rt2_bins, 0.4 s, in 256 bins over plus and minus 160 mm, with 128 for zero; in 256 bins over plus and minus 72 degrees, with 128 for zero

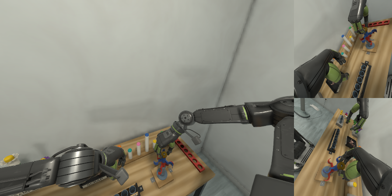R 372 -251 197, -2 0 -100, 22 98 -1, 23, tips 15 27 124, 24 65 125, 6 65 125, -10 42 56, -22 42 51. L 366 -23 239, 0 0 -100, -78 63 0, 36, tips 15 -21 124, 24 -72 126, 7 -72 126, -10 -40 66, -22 -39 59. Base. Camera 106 -39 672, 83 -36 -43, -40 -92 0

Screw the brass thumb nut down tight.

0 128 128 128 128 128 141 163 128 118 129 129 137 129 128 136 129 128 127 129 128 128 130 128 128 128 128 128 128 160 128 128 128 128 128 128 128 128 128 128 128 128 128 128 128 128 128 128
